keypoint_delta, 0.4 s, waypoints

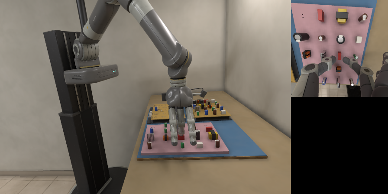R 111 310 617, 0 100 0, -11 0 -99, 19, tips 0 -22 176, 30 124 157, 0 20 178, -30 124 157. Base. Camera 381, -3 26 97, 100 10 0

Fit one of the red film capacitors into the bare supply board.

R501523499496499490499500514t500507500i500500500m500493500r500500500 B500500500
